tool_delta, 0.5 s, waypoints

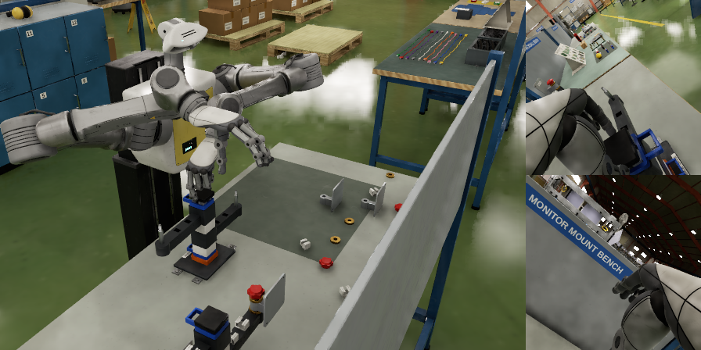R -35 505 934, 35 89 -28, 77 -45 -46, 104, tips 9 -10 133, 25 112 135, 6 113 135, -11 113 131. L -159 700 1134, -1 100 0, 45 1 89, 29, tips 13 -19 134, 16 -79 135, 7 -48 67, -11 -46 60. Base. Camera 940, 1 50 87, 100 -1 0

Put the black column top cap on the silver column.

R500500500t500500500i500500500m500500500r500500500 L503502502499501501485t498478495i502521495m500500500r500500500 B500500500
